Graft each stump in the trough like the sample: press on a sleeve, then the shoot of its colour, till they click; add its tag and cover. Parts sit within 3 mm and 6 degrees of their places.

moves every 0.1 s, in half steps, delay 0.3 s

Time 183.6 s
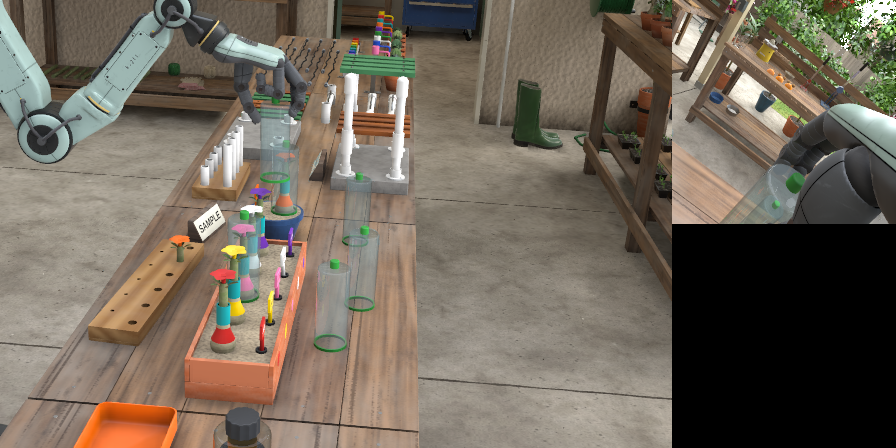C522 R478616677527596500596473499052t520520649i531590650m508590650r487551568e374631672

R500502500
hold
R500502500
R498516500502500502500
R498538500506500501500
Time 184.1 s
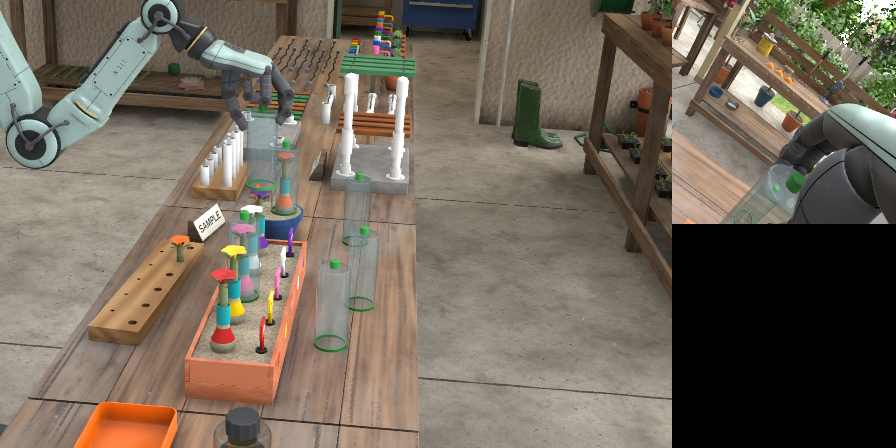C522 R474619675526597500597474498052t520520649i531590650m508590650r487551568e370633672

R498558498
R500570498
R500574500500500500500
R500576500
R500576500t500512498i500495499
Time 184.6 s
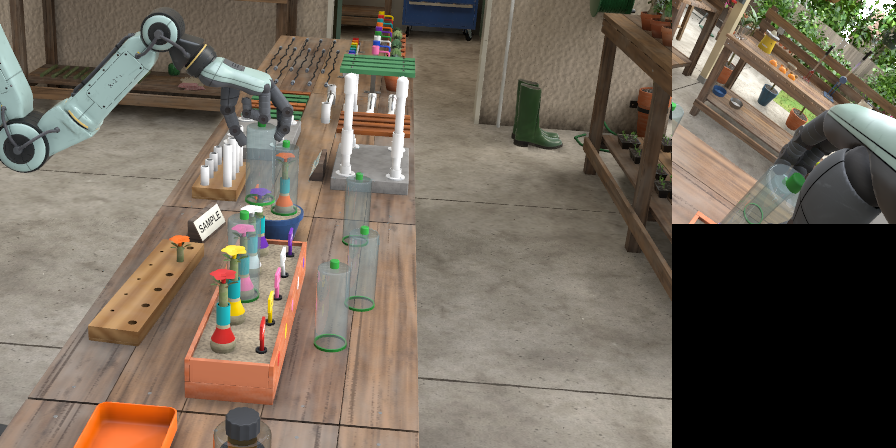C522 R474627675525597502597475498052t520520649i531590650m508590650r487551568e365635672

R498574500
R498564500
R498554498
R500532500
R500510500
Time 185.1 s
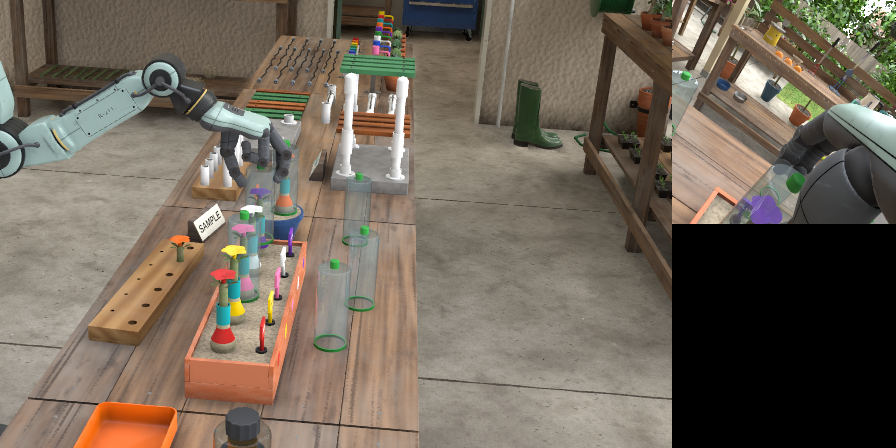C522 R473649675525597502597475498052t519520649i531590650m508590650r487551568e353639672

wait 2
Rt500509499i499496499m500496499
Rt500503500i500498500m500498500
Rt500499500i500501500m500501500
hold
Rt500499500i500501500m500501500
Ri500501500m500501500
Rt500498500i500503500m500502500
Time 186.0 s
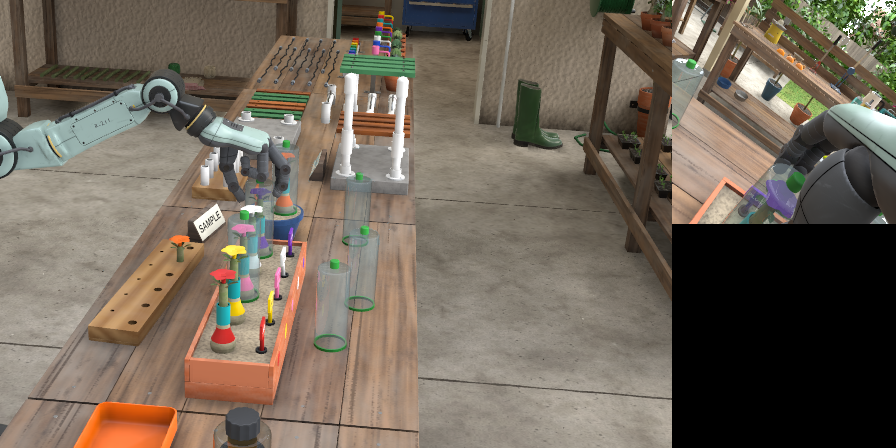C522 R473655675525597502597475498054t519518649i531592650m508592650r487551568e350639672

Rt500494500i500506500m500507500r500499503
Rm500505500r500499506
Rt500498500r500499506
R500498500r500499506
R500480500r500499505
R500454500r500499505
R502428502r500499503
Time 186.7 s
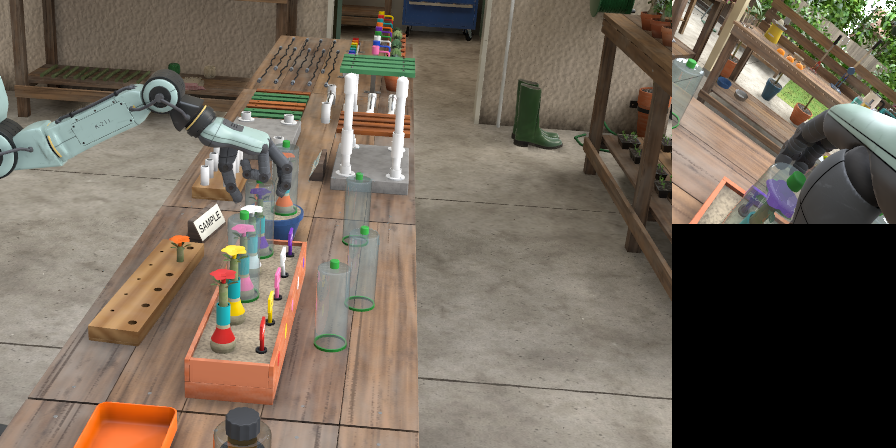C522 R473655675525597502597475498066t519513649i531598650m508598650r487550573e350639672

R505414505
R515426515500498500500
R527452531500496502500t500499500i499501500m500501500
R545486550500492502500i499502500m500502500
R561510567498490500500
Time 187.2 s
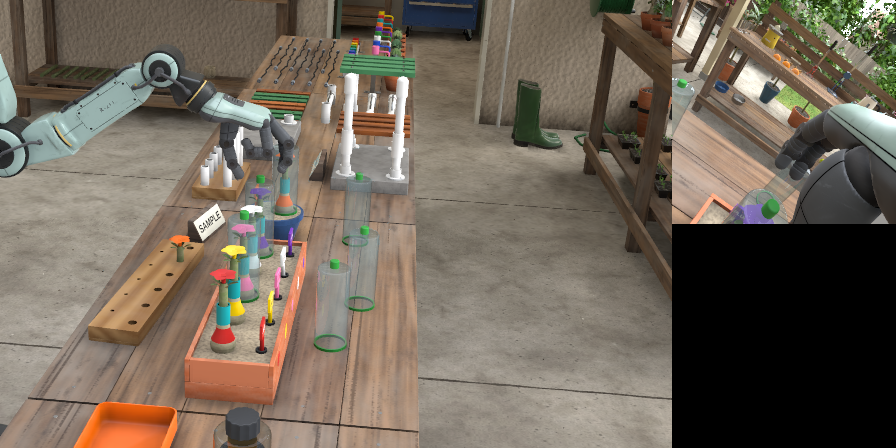C522 R474641676526597502597474498066t519514649i531599650m508598650r487549579e357638672

R568524576498490498500t500499500
R571526579500490498500
R569528580500490498500
R569528580500488498500
R571528578502488498500
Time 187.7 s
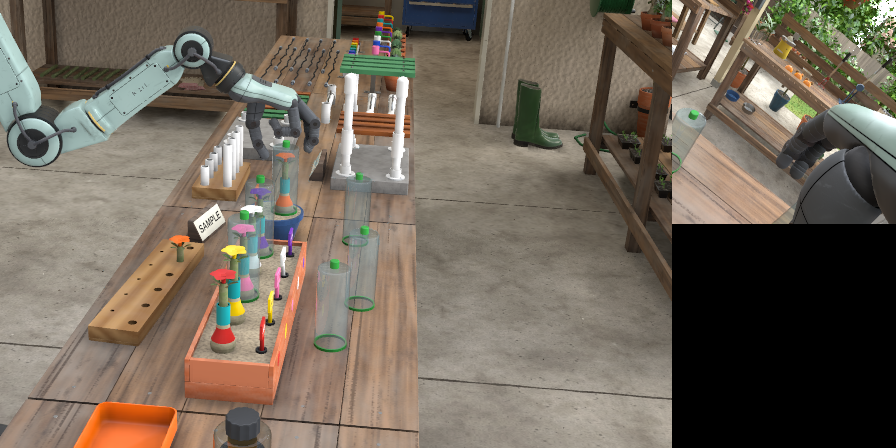C522 R485636688524597503597476504068t519513649i530600650m508600650r487548580e370633676

R571528578502490498500
R569528580499490496500
R569528578499490496500
R564532573502490498500
R556534564502490498500
